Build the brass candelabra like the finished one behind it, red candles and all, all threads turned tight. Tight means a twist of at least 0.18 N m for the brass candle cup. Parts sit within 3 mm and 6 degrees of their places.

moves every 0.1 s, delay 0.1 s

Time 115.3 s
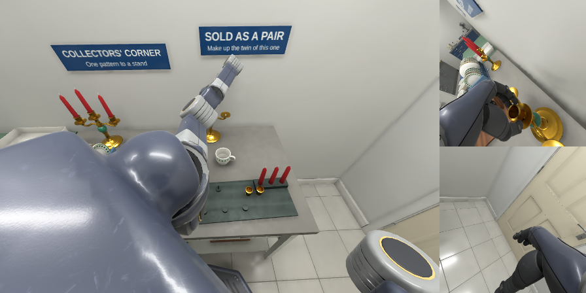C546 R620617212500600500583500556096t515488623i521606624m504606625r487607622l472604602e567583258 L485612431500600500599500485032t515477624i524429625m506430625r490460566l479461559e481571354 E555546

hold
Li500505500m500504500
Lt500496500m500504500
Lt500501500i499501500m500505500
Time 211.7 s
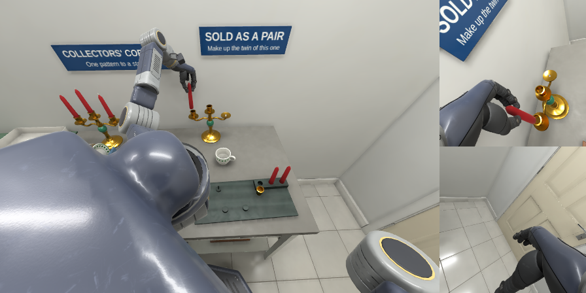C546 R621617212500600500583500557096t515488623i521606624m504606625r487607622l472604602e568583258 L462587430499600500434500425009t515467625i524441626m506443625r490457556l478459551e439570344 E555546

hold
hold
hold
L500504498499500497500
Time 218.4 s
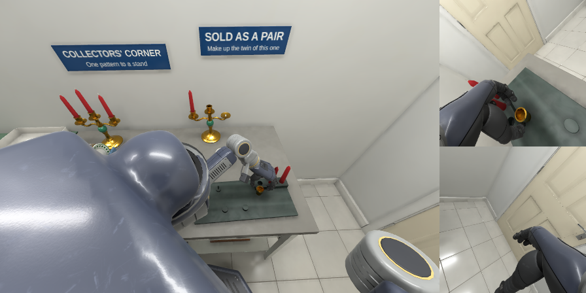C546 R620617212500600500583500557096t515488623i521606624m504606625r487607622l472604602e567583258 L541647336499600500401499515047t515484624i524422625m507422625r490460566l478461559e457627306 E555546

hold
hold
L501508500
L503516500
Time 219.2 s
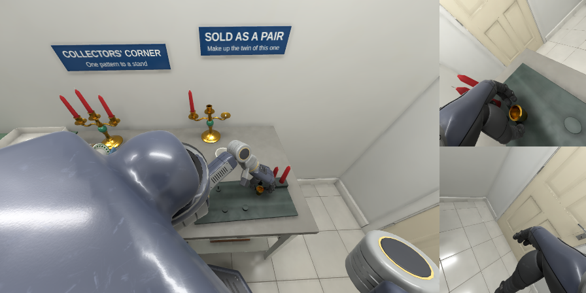C546 R620617212500600500583500557096t515488623i521606624m504606625r487607622l472604602e567583258 L542655336499600500401499515047t515484624i524422625m507422625r490460566l478461559e458629302 E555546

hold
hold
Lt500494500i500505500m500505500
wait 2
Lt500496500i500504500m500505500
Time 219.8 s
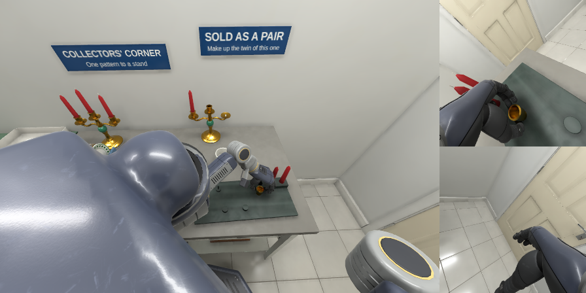C546 R620617212500600500583500557096t515488623i521606624m504606625r487607622l472604602e567583258 L542655336499600500401499515039t515480624i524426625m506426625r490460566l478461559e458629301 E555546

Lt500496500i500504500
Li500504500m500504500
Lt500496500i500504500m500505500
Lt500496500i500504500
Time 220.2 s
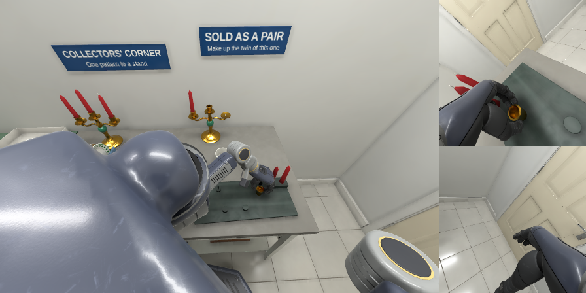C546 R620617212500600500583500557096t515488623i521606624m504606625r487607622l472604602e567583258 L542655336499600500401499515030t515476624i524430625m506431625r490460566l478461559e458629301 E555546

Lt500496500i500504500m500505500
Lt500501500i500502500m500505500
Lt500501500i500499500
Lt500497500i500501500m499500500
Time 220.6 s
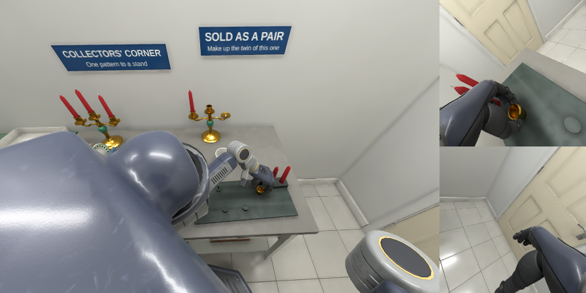C546 R620617212500600500583500557096t515488623i521606624m504606625r487607622l472604602e567583258 L542655336499600500401499515025t515474625i524433626m506436625r490460566l478461559e458629301 E555546

Lt500491498i500503499m500500499r500500499l501500499
Lt500488498i499505499m500501499r500500497l501500497
L500494499t500492498i499504499
L500485499t501492498i499505499m500504499r500500497
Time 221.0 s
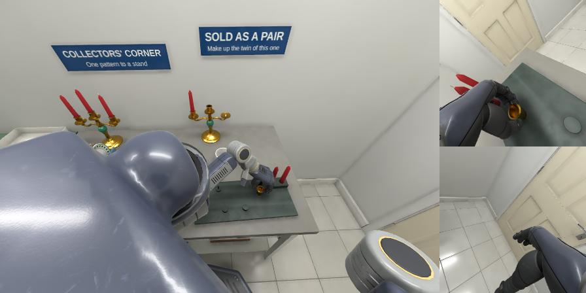C546 R620617212500600500583500557096t515488623i521606624m504606625r487607622l472604602e567583258 L542655336499600500401499515023t515473624i524433625m506436625r490460565l479461558e458629301 E555546

L497477500501498500500r500500497l500500498
L493474503500494500500l500500498
L488476507500490499500t501491498i499506499m500504498r500500497l501499498
L483480510500485499500t501490497m500505498r500499497l501499498e495500496
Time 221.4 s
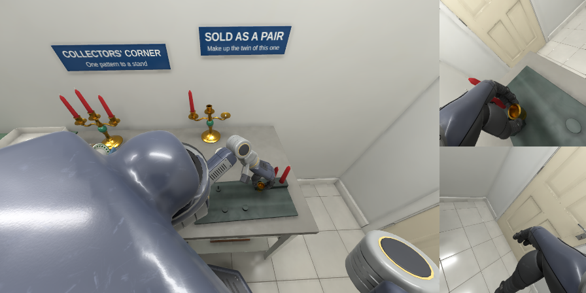C546 R620617212500600500582500557096t515488623i521606624m504606625r487607622l472604602e567583258 L540647337499600500401499511023t515472624i524433625m506436625r490460561l479460555e457628305 E555546

L480483511500482500500t501489497l500499498
L480484511500481501500i499506498r500499497l500500498
L481485511500482500500l500500498
L481485512500482500500
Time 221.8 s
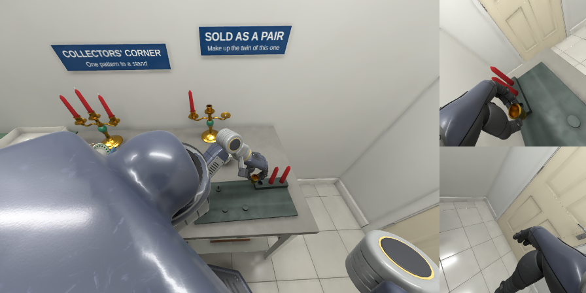C546 R620617212500600500583500556096t515488623i521606624m504606625r487607622l472604602e567583258 L533639342500600500401500486022t515472624i524434626m506436625r490459558l479459553e456628302 E555546

L480484512500482500500
L481484513500482500500r500499499l500499499
L482483514500482501500
L483483516500482501500
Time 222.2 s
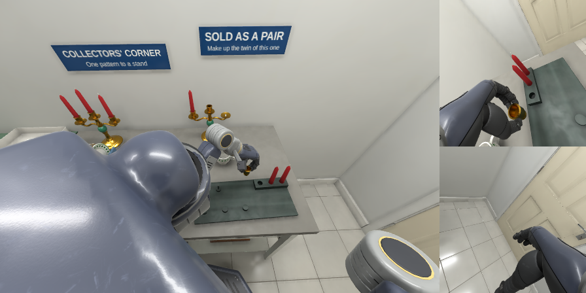C546 R620617212500600500583500557096t515488623i521606624m504606625r487607622l472604602e567583258 L525632348500600500409500459022t515472624i524434625m506436625r490459557l479459551e455629300 E555546

L484483518500481500500
L486482520500481500500e492490519
L487481522501482500500e492487524
L489481524501482500500e495486526
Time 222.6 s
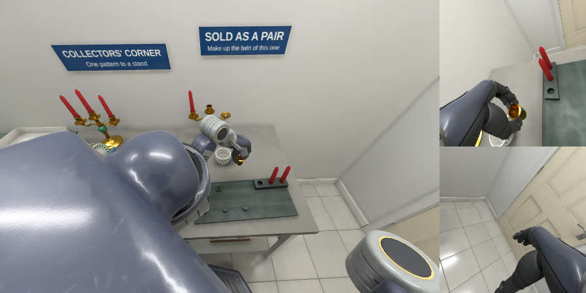C546 R620617212500600500583500556096t515488623i521606624m504606625r487607622l472604602e567583258 L518625356500600499424500435022t515472624i524434625m506436625r490458556l478458551e453626306 E555546

L491481528500482500500
L493480531500482500500
L495481533500482500500
L497484532500482500500
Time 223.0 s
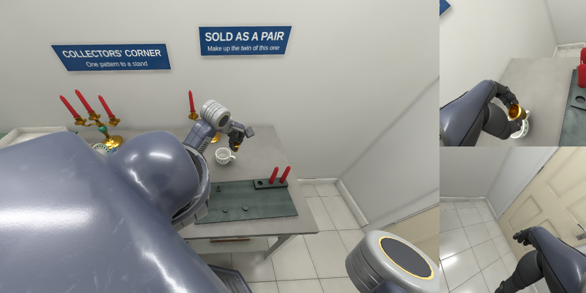C546 R620617212500600500583500557096t515488623i521606624m504606625r487607622l472604602e567583258 L514616369500600500445500417022t515472624i524434625m506436625r490458556l478458551e451619319 E555546

L497487531501481500500
L497490529501481501500
L497493527500482500500e506485518
L497495526501482500500
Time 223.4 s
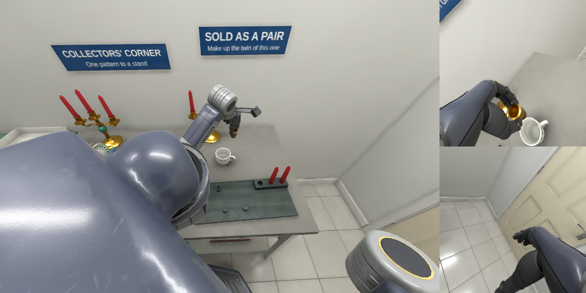C546 R620617212500600500583500557096t515488623i521606624m504606625r487607622l472604602e567583258 L513611383500600499470499405022t515472624i524434625m506436625r490458556l478458551e455612329 E555546

L496496525501482500500
L496497524501482500500
L496498523500482500500
L496498523500481500500
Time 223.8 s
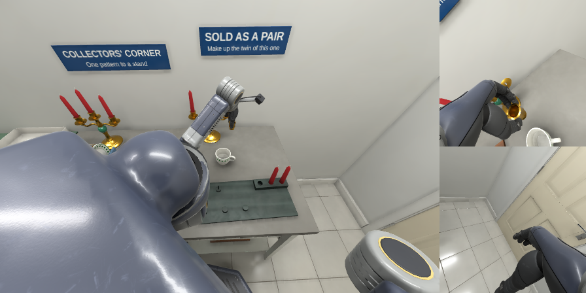C546 R620617212500600500583500557096t515488623i521606624m504606625r487607622l472604602e567583258 L511610395500600500497500400022t515472624i524434625m506436625r490458556l478458551e458607336 E555546

L497499523501481500500
L497500523501482500500
L496500523501482500500e512486513
L496500522500482500500
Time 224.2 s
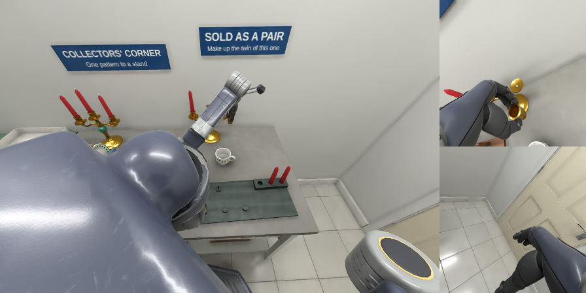C546 R620617212500600500583500557096t515488623i521606624m504606625r487607622l472604602e567583258 L510610406501600499526499403022t515472624i524434625m506436625r490458556l478458551e464602341 E555546

L496500521500482500500
L496500521501482500500
L496501522501482501500
L496501522501481500500
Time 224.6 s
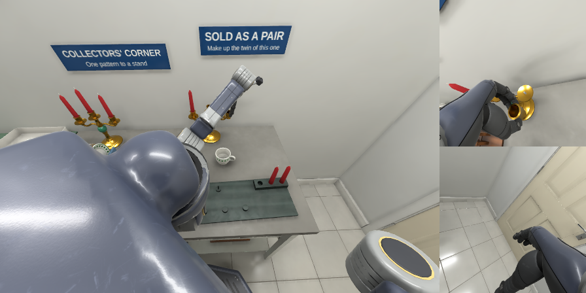C546 R620617212500600500583500556096t515488623i521606624m504606625r487607622l472604602e567583258 L509611416501600499551499414022t515472624i524434625m506436625r490458556l478458551e470596346 E555546

L496501521501481500500
L496502521501482500500
L497502519500483500500t502489498r499499500
L497501516500485500500
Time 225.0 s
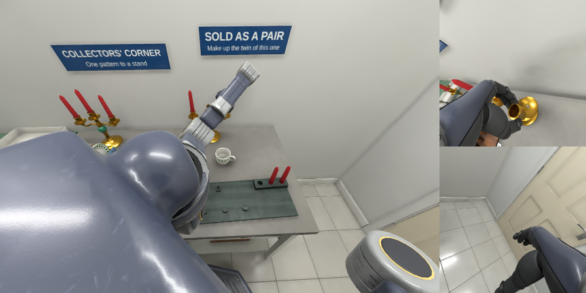C546 R620617212500600500583500556096t515488623i521606624m504606625r487607622l472604602e567583258 L507612426501600500573500432022t515472624i524434625m506436625r490458556l478458551e480587350 E555546

L498500511501490500500
hold
hold
hold
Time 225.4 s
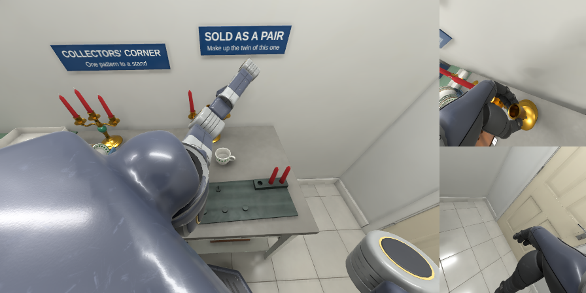C546 R620617212500600500583500557096t515488623i521606624m504606625r487607622l472604602e567583258 L506613432501600500583499444022t516472625i524434625m506436625r490457556l478458551e487580352 E555546

L499499498
hold
hold
L500498497
hold
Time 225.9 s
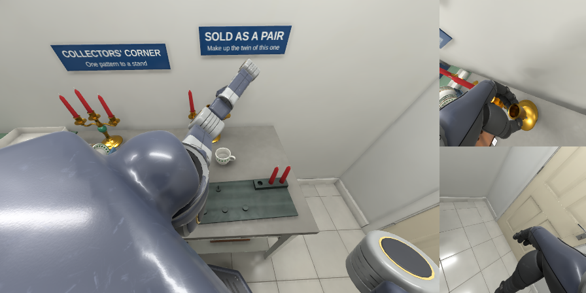C546 R620617212500600500583500556096t515488623i521606624m504606625r487607622l472604602e567583258 L506613432501600500583500444022t516472625i524434625m506436625r490457556l478458551e486580352 E555546

hold
hold
L499504497
L499508496500500501500
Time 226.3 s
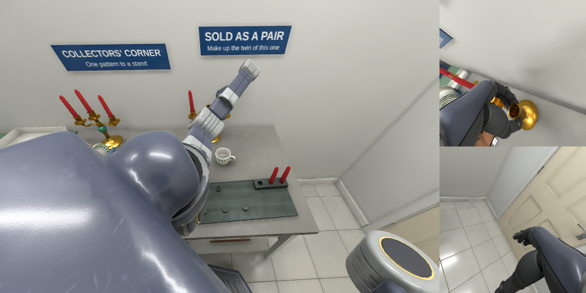C546 R620617212500600500583500557096t515488623i521606624m504606625r487607622l472604602e567583258 L506613432501600500583500444022t516472625i524433625m506436625r490457556l478458551e486581352 E555546

L499509496
L500507497
L500506498
L500505498
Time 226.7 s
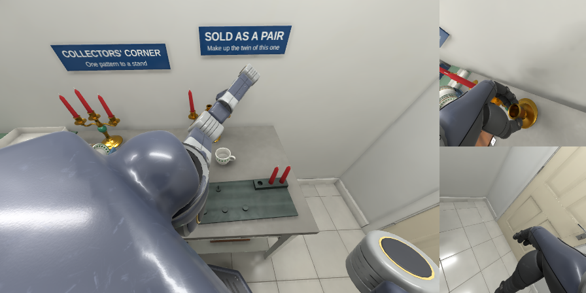C546 R620617212500600500583500557096t515488623i521606624m504606625r487607622l472604602e567583258 L506617431500600500583501444022t516472625i524434625m507436625r490457556l478458551e486583351 E555546

L500503498
Lt500489497
hold
hold
L499500498500519500500e480512498
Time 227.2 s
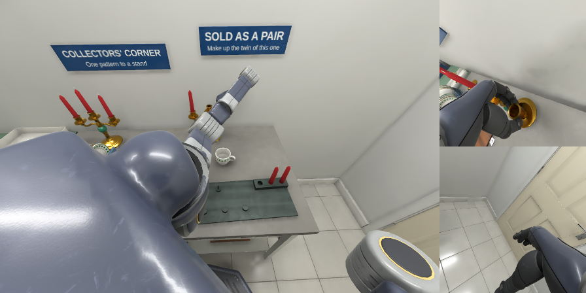C546 R620617212500600500583500557096t515488623i521606624m504606625r487607622l472604602e567583258 L506618431500600500583500444022t516472624i524433625m507436625r490457556l478458551e486584351 E555546

L499500499500538500500
L498499498500547500500
L499499499499550500500
L500500499500550500500e467514489
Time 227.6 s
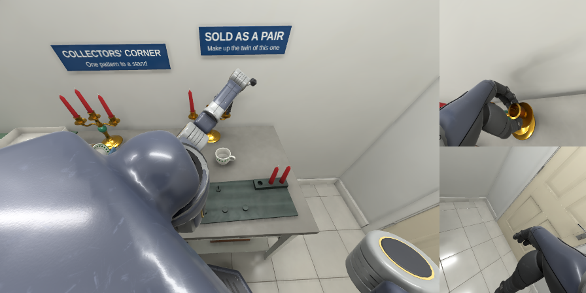C546 R620617212500600500583500556096t515488623i521606624m504606625r487607622l472604602e567583258 L506618431500600500541500409022t516472624i524433625m506436625r490457556l478458551e473592348 E555546

L500499498500550500500t498490497i500508498
L500499498500551500500
L500499499500551499500
L500499498500550499500
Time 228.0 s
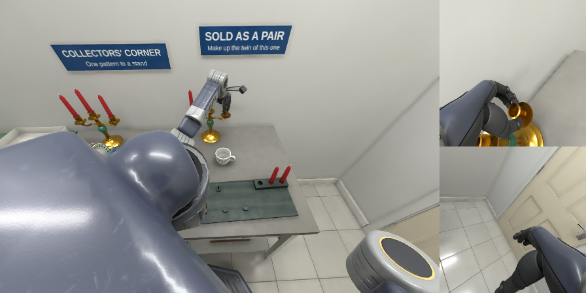C546 R620617212500600500582500557096t515488623i521606624m504606625r487607622l472604602e567583258 L506618431499600500467500406022t515471624i525433625m506436625r490457556l478458551e462596344 E555546

L500499498500548500500
L501499498500542500500t501491498m499506497
L501499498499534500500
L500499497499529500500
